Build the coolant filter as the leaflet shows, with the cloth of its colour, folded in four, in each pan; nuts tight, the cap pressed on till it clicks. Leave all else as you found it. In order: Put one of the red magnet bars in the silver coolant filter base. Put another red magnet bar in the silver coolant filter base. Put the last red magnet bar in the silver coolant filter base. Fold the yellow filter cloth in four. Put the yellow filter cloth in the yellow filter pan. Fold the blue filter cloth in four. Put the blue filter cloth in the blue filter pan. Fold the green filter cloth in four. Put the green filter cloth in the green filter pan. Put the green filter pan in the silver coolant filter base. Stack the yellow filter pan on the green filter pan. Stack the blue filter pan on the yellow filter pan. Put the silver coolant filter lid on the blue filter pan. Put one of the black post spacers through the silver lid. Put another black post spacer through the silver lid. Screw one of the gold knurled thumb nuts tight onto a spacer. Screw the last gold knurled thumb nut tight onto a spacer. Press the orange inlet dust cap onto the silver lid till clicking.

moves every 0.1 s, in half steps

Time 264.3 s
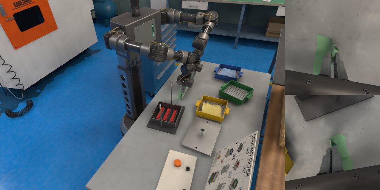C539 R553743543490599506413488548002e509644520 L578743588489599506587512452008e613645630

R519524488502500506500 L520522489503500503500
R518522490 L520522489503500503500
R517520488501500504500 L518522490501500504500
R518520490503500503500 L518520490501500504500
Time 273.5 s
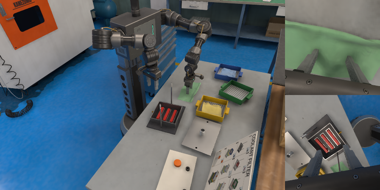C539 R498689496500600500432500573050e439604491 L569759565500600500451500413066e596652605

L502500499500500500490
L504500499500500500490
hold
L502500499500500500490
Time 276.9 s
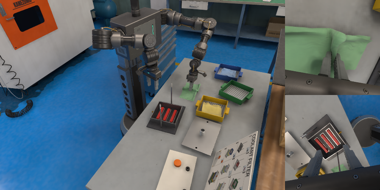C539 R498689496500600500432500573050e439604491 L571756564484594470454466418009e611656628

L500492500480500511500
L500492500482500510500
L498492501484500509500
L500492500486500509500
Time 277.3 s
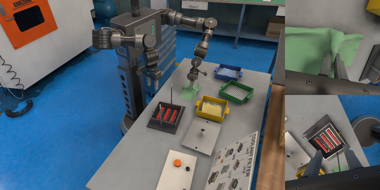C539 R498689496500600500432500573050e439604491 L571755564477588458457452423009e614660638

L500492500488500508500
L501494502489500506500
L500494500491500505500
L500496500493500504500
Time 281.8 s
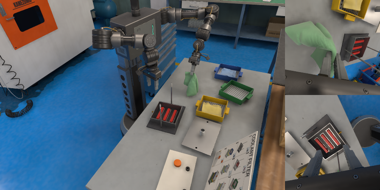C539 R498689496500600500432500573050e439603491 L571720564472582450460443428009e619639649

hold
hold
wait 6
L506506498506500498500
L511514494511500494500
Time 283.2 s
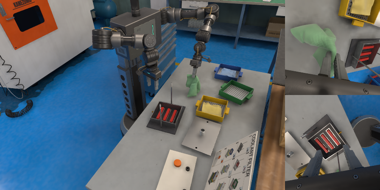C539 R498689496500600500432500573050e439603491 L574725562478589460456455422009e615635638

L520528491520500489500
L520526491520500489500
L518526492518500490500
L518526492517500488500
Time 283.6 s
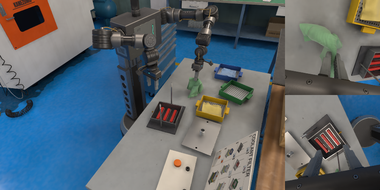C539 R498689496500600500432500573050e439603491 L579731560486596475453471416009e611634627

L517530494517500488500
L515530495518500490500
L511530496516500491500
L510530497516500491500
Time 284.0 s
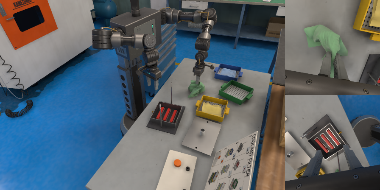C539 R498689496500600500432500573050e439603491 L582737559493599487452485414009e606636617

L506530500514500491500
L504528501514500491500
L503524501512500492500
L502520499511500494500
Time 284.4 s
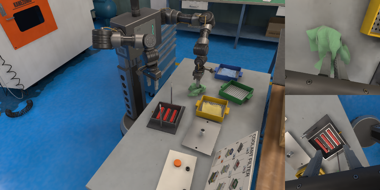C539 R498689496500600500432500573050e439603491 L583743559498600497451496413009e600639609

L500512500
L500506500
hold
hold
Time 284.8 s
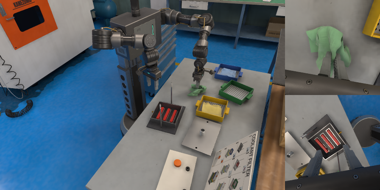C539 R498689496500600500432500573050e439603491 L583745559500600500451500413009e599640607

hold
L504508499
L508518498
L508526498
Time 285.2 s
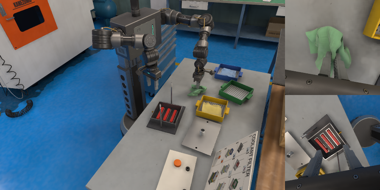C539 R498689496500600500432500573050e439603491 L584747559500600500451500413009e599642607

L507524496
L505514496
hold
hold
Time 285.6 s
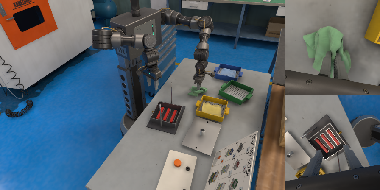C539 R498689496500600500432500573050e439603491 L585750558500600500451500413009e598644606

hold
hold
hold
L500500500499500498531
hold
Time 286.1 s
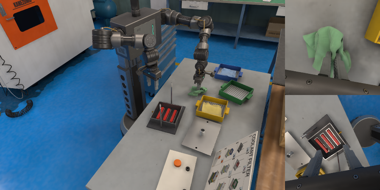C539 R498689496500600500432500573050e439603491 L585750558500600500451500413009e598644606

L498500501500500500500
hold
hold
hold
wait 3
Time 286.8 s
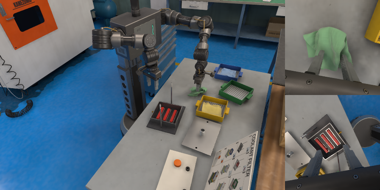C539 R498689496500600500432500573050e439603491 L585750558500600500451500413040e598644606

L501480502
L503462503e504464505
L503446503
L502444508500498500500
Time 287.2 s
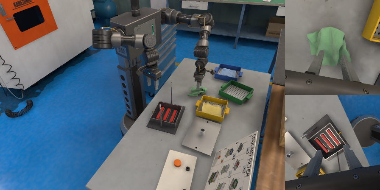C539 R498689496500600500432500573050e440603490 L585744558500600500451500413040e599638607

L506442517500492500500
L511444528500484500500
L510454532500474500500
L510466532500466500500
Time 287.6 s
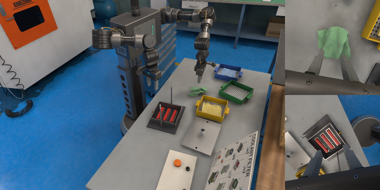C539 R498689496500600500432499573050e439603490 L587732563500600499461500408040e603631613

L508476531503462501500
L505482528503460501500
L502486527500460500500
L504488526500462500500
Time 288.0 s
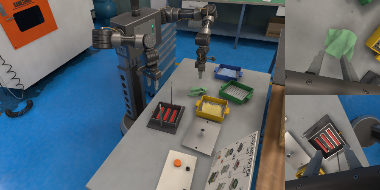C539 R498689496500600500432499573050e439603491 L588728569500600500489500401040e606629620

L504492526500462500500
L504494526500462500500e508496518
L504494524500462500500
L504494524501462502500
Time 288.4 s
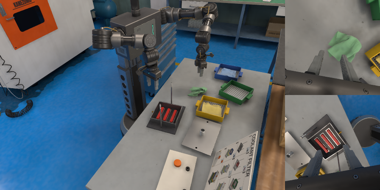C539 R498690496500600500432499573050e439604491 L589727574500600500516500401040e609629625

L501494523500462500500
L502496525502460499500
L501496523500460500500
L503498522500462500500
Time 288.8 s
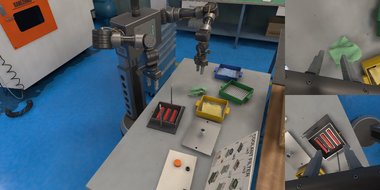C539 R498689496500600500432500573050e439603491 L589725579500600500543500410040e611629629

L504498524500462500500
L503498522501462502500
L501498523501462502500
L501500523500462500500e505498515
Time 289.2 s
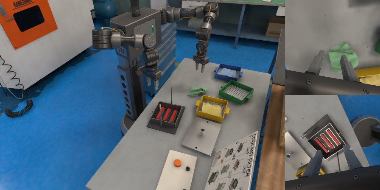C539 R498689496500600500432500573050e439603491 L590725583500600500564500423040e613630634

L502500520500464500500
L502498518500468500500
L500500515500474500500
L500500513500478500500
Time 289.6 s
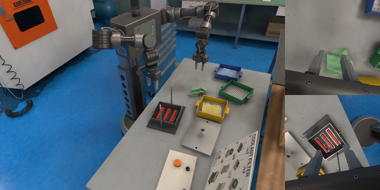C539 R498689496500600500432500573050e439603491 L590725587500600500581500441040e615630637

L501500508500486500500
L500500506502492499500
L499500504502494499500
L499500503500494500500
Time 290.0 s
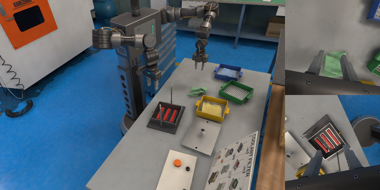C539 R498689496500600500432500573050e439603491 L590725589500600500587500450040e615631638

hold
L501500502
hold
hold
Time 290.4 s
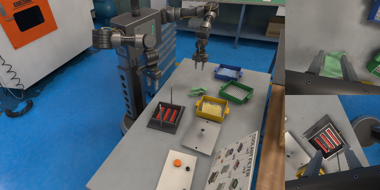C539 R498689496500600500432500573050e439603491 L590725589500600500587500451040e615631639

B500500501
B500500510
B500500527
B500500545
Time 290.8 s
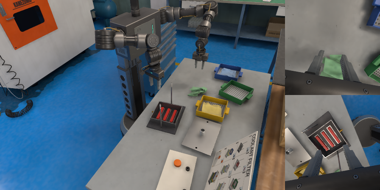C539 R502690497500600501429500571050e444603490 L591725593500600500589500454040e615631643

R506498504 L504500505 B500500558
B500500563
R503498503 L501500504500498500500 B500500563
B500500553
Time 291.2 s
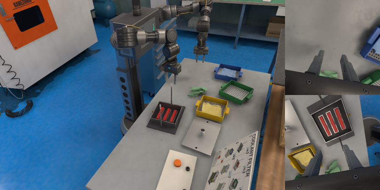C539 R530689507499600500417499556050e470603488 L598725619500600500596500473040e611631669

L497498499500500500500 B500500536
R495502497 L497498497 B500500518
R494502496 L498500494
L498500494
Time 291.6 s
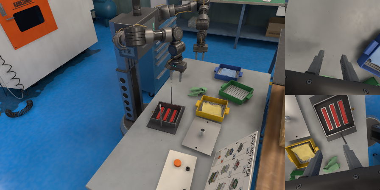C539 R535689510500600500414499551050e480603489 L598725625500600500597500477040e608631679

hold
hold
hold
hold
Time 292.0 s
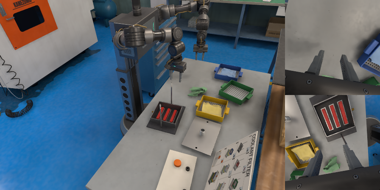C539 R535689510500600500414500551050e480603489 L598725625500600500597500477040e608631679

hold
hold
R505500515500504500500
R510500532500510500497
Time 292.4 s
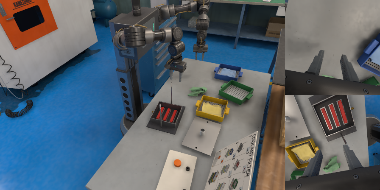C539 R535689511500600500415500552050e480603489 L598725624500600500597500477040e608631679

R519502553500516500500
R523506566500520500500
R528510581500526500497
R532512593500530500495
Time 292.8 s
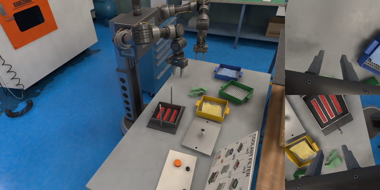C539 R540691524500600500423500564044e490603493 L598725625500600500597500477040e608631679

R536516600500534500500e579498548
R539520601500536500500e580502554
R538524593500538500500e578512553
R540526584502538499500e571518551
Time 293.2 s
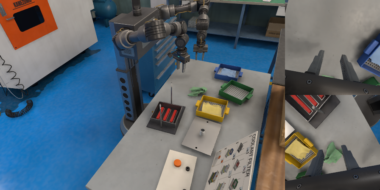C539 R548695546499600500445500583042e506604504 L598725625500600500597500477040e608631679

R540526567502538499500
R541528556500538500497
R540530546500538500500
R540534540499538498500
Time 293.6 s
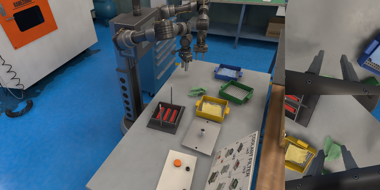C539 R557702558499600500470499595039e519609514 L598725625500600500597500477040e608631679

R538534532499538498500
R535536529500538500500
R532540528500538500500
R532544528499538498500
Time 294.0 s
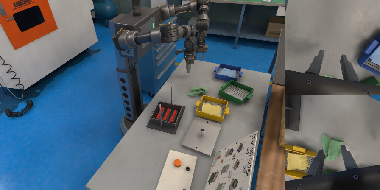C539 R564710564499600500497500600039e527616520 L598725625500600500597500477040e608631679

R531548526499538498500
R529556524500536500500
R526568523500534500500
R523574520499530498500
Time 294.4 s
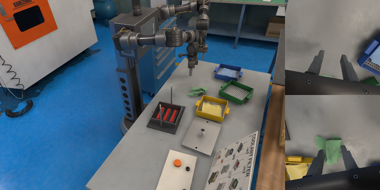C539 R570720569499600500520500598039e533627526 L598725625500600500597500477040e608631679

R517572513499522498500
R509564510500512500500
R506558506502506499500e509536510
R504558505502504499500e507536510
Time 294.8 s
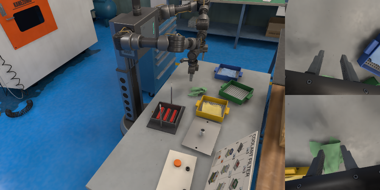C539 R572734571499600500531500595039e537637530 L598725625500600500597500477040e608631679

R503556503499504498500
R501556502
R501544502
R500536500
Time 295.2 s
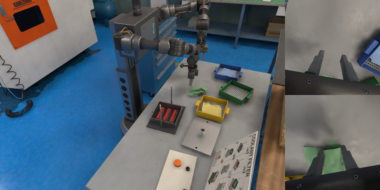C539 R573746571499600500532500595039e538645532 L598725625500600500597500477040e608631679

R498520501
hold
hold
hold
R501512497
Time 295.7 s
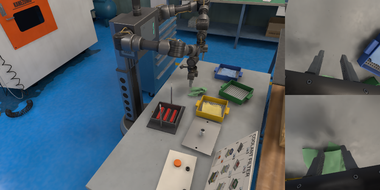C539 R572748572500600500532500595039e538647532 L598725625500600500597500477040e608631679

R501526497
R499536498
R501534497
R499528498
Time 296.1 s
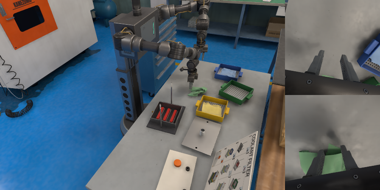C539 R573754571500600500532500595039e538652533 L598725625500600500597500477040e608631679

R499518498
R498512501
R500510500
R500510500
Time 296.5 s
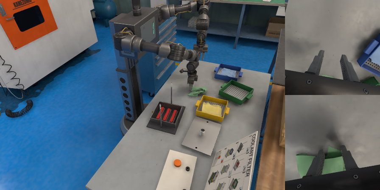C539 R573757571500600500532500595039e538654534 L598725625500600500597500477040e608631679

R500508500
R500504500
R500502500
hold
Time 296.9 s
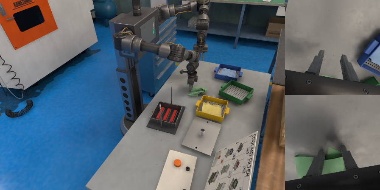C539 R573759571500600500532500595039e538655534 L598725625500600500597500477040e608631679

hold
R500500500500500500495
hold
hold
hold
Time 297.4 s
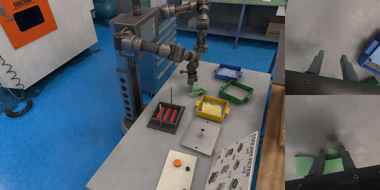C539 R573759571500600500532500595034e538655534 L598725625500600500597500477040e608631679

R500500500500500500495
R499500498
hold
hold
